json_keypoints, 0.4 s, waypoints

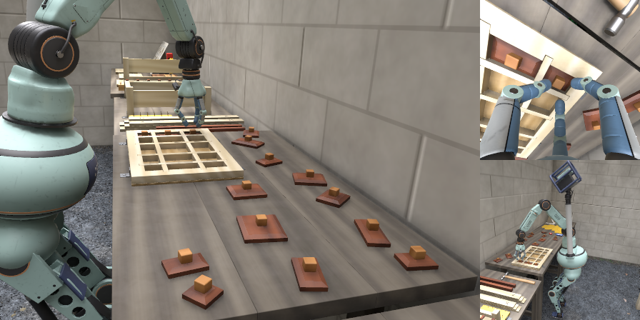R 381 284 65, 5 -1 -100, 100 -1 5, 38, tips 0 -24 147, 25 14 147, -24 14 147. Base. Camera 128 -1072 388, 29 90 -32, 96 -29 4
{"arm": {"points": [375.5, 284.8, 184.6, 352.2, 283.8, 63.4, 409.7, 283.3, 66.0], "thumb": [0.0, -24.4, 146.5], "index": [24.7, 14.0, 146.8], "middle": [-23.8, 13.8, 146.7]}, "base": [0.0, 0.0, 0.000]}

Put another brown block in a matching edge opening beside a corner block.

{"arm": {"points": [532.1, 303.8, 192.0, 507.6, 309.6, 71.5, 561.4, 296.5, 72.6], "thumb": [0.0, -24.7, 146.6], "index": [22.6, 12.8, 146.7], "middle": [-22.1, 12.9, 146.2]}, "base": [-0.2, -0.2, 0.000]}
